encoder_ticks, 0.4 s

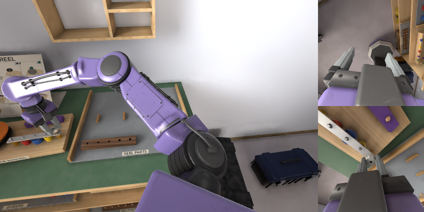R joints 112 29 50 63 -33 -89 53, 634 -257 890, 0 0 -100, -5 -100 0, 29. L joints 165 -12 -11 120 35 -57 -5, 428 276 949, 0 0 -100, 0 -100 0, 94. Torso joints 674. Base. Head -67 44. Camera 81 -75 1394, 28 -66 -70, -92 -39 0
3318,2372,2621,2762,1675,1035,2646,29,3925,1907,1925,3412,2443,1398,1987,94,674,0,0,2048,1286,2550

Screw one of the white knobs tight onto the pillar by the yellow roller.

3370,2315,2480,2758,1778,1105,3277,0,3924,1907,1926,3410,2443,1397,1988,94,674,0,0,2048,1288,2551
